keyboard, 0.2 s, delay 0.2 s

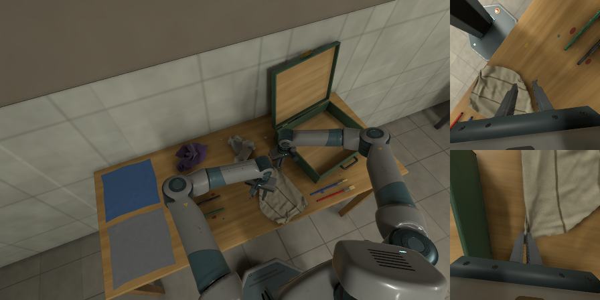R 245 1153 632, 0 100 0, -93 0 -36, 8. L 117 1078 428, 0 100 -6, -94 3 34, 40. Base. Camera 1168, -3 84 54, 100 4 0

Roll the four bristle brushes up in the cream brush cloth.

R> x2 L> d7 f5 s6 i1 e8
